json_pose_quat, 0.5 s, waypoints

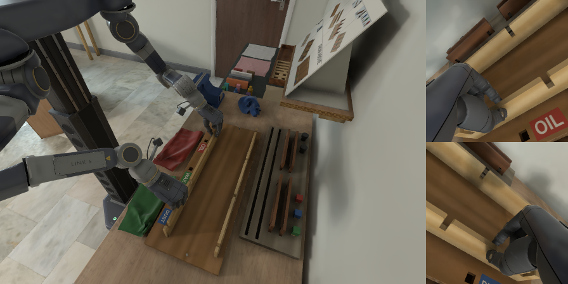R 491 -216 77, 8 0 -100, 100 -1 8, 0, tips 16 38 124, 16 56 125, 7 45 63, -10 43 55, -22 42 51. L 492 117 78, 8 0 -100, -100 0 -8, 0, tips 15 -38 124, 16 -56 125, 7 -45 63, -11 -43 56, -22 -42 51. Base. Camera 700 -485 720, -23 64 -74, 94 35 1
{"right": {"position": [0.491, -0.216, 0.077], "rotation": [0.027, 0.709, 0.704, 0.027], "gripper": 0.000, "thumb": [0.016, 0.038, 0.124], "index": [0.016, 0.056, 0.125], "middle": [0.007, 0.045, 0.063], "ring": [-0.010, 0.043, 0.055], "little": [-0.022, 0.042, 0.051]}, "left": {"position": [0.492, 0.117, 0.078], "rotation": [0.026, -0.705, 0.708, -0.027], "gripper": 0.000, "thumb": [0.015, -0.038, 0.124], "index": [0.016, -0.056, 0.125], "middle": [0.007, -0.045, 0.063], "ring": [-0.011, -0.043, 0.056], "little": [-0.022, -0.042, 0.051]}, "base": [0.000, 0.000, 0.000]}

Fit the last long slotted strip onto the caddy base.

{"right": {"position": [0.491, -0.216, 0.073], "rotation": [0.026, 0.709, 0.704, 0.026], "thumb": [0.021, 0.059, 0.115], "index": [0.020, 0.033, 0.115], "ring": [-0.011, 0.043, 0.055]}, "left": {"position": [0.492, 0.117, 0.074], "rotation": [0.024, -0.705, 0.708, -0.024], "thumb": [0.018, -0.059, 0.115], "index": [0.020, -0.036, 0.116], "ring": [-0.011, -0.043, 0.055]}}
